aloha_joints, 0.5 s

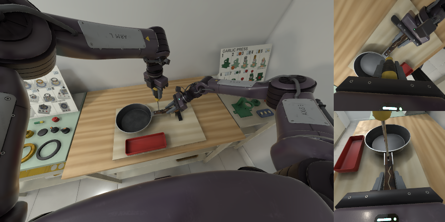R joints 83 45 -111 80 -30 38 -133, 547 -104 70, -2 77 -64, 100 2 0, 29. L joints 121 -9 -129 69 -58 44 -62, 546 -47 217, 0 0 -100, -78 -62 0, 29. Torso joints 731. Base. Camera 129 -16 634, 58 -11 -80, -19 -98 0
[2.120, -0.153, -2.253, 1.202, -1.013, 0.767, -1.082, 0.26, 1.440, 0.779, -1.929, 1.391, -0.516, 0.672, -2.326, 0.26, 0.731, 0.000, 0.000, 0.000]

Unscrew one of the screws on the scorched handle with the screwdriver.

[2.122, -0.166, -2.265, 1.191, -1.004, 0.784, -2.127, 0.00, 1.439, 0.779, -1.929, 1.390, -0.515, 0.672, -2.326, 0.00, 0.732, 0.000, 0.000, 0.000]
